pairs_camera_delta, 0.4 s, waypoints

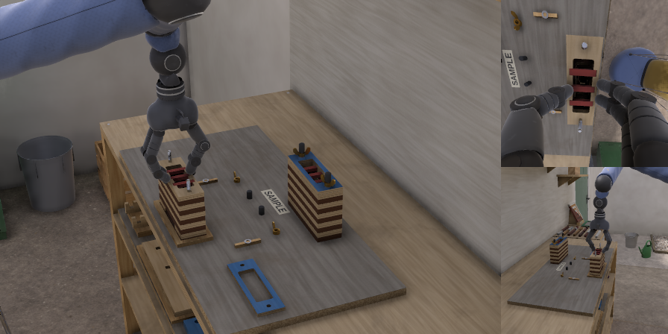R -163 4 1855, 3 88 47, -94 19 -30, 39, tips 0 -31 176, 15 30 178, -15 31 178. Base. Camera 1025, -3 -88 -47

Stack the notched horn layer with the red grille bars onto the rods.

position x=+0 y=-3 z=-1 rotation rx=+0.1 ry=+0.0 rz=+0.0 grip=+4 thumb thumb_x=+0 thumb_y=-2 thumb_z=+1 index index_x=+0 index_y=+1 index_z=+0 middle middle_x=+0 middle_y=+1 middle_z=+0
